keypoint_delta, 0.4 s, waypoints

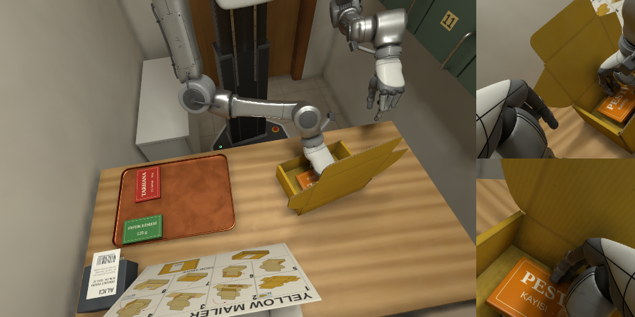R 232 714 356, 10 100 0, 36 -3 -93, 75, tips 10 0 135, 25 83 134, 6 98 136, -11 84 131. L 380 565 505, 1 98 -20, -4 20 98, 27, tips 14 -21 134, 16 -81 136, 6 -46 80, -11 -44 71. Base. Camera 751, -6 85 52, 100 7 0

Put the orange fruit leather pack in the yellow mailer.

R500510498487498529505502483t499491498i500523500m500513500r500520500 L500500499501501500501501500t500500500i500500500m500500500r500500500 B500500500
